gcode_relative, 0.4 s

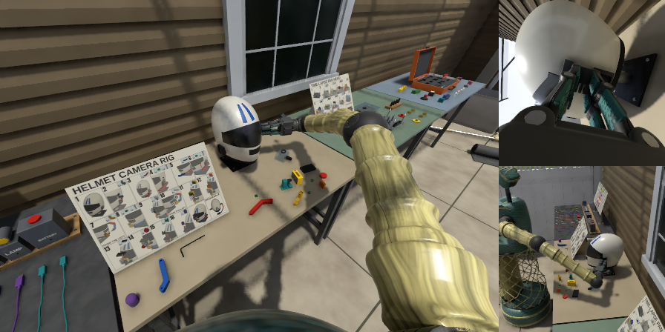R 961 -317 991, 2 100 0, 0 0 -100, 17. Base. Head -15 40. Camera 132 -22 1484, 74 -19 -64, -26 -97 0

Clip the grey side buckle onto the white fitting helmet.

G91 G1 X0.6 Y-1.5 Z0.0 A0.0 B0.0 C0.0 S0.0
